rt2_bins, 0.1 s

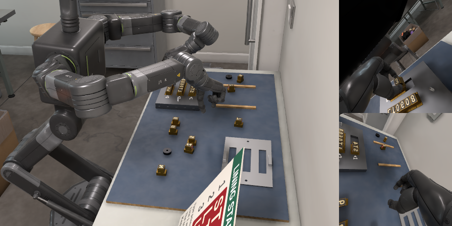R 545 -146 986, 0 0 -100, 65 76 0, 17, tips 15 24 125, 15 70 126, 6 43 74, -10 40 66, -21 39 59. L 369 124 963, -19 -16 -97, 98 -2 -19, 8, tips 16 -30 124, 16 -60 125, 7 -45 63, -10 -43 56, -22 -41 50. Base. Camera 639 -1216 1670, -18 82 -55, 98 18 -5

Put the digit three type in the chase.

0 128 128 128 128 128 128 210 128 128 128 128 128 128 128 128 128 128 128 128 128 128 128 128 128 123 128 128 127 255 128 128 128 128 128 128 128 128 128 128 128 128 128 128 128 128 128 128
